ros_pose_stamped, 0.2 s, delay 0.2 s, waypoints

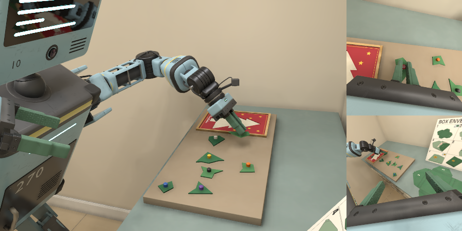R 352 -169 297, 58 64 -50, 73 -68 -3, 110. L 577 392 78, 67 -9 -74, -11 -99 1, 11. Base. Camera 727 -542 522, -35 85 -38, 93 36 -5
right_pose: {position: {x: 0.3516, y: -0.1691, z: 0.2970}, orientation: {x: -0.797, y: -0.337, z: -0.454, w: 0.213}}
right_gripper: {position: 0.1100}
left_pose: {position: {x: 0.5770, y: 0.3921, z: 0.0785}, orientation: {x: 0.931, y: -0.052, z: 0.361, w: 0.026}}
left_gripper: {position: 0.0110}
base: {forward: 0.0000, left: 0.0000, turn_left: 0.000}

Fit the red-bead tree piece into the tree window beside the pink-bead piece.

right_pose: {position: {x: 0.3517, y: -0.1691, z: 0.2970}, orientation: {x: -0.797, y: -0.337, z: -0.454, w: 0.212}}
left_pose: {position: {x: 0.5609, y: 0.4609, z: 0.0785}, orientation: {x: 0.912, y: -0.195, z: 0.353, w: 0.079}}
left_gripper: {position: 0.0001}
base: {forward: 0.0002, left: -0.0002, turn_left: 0.000}
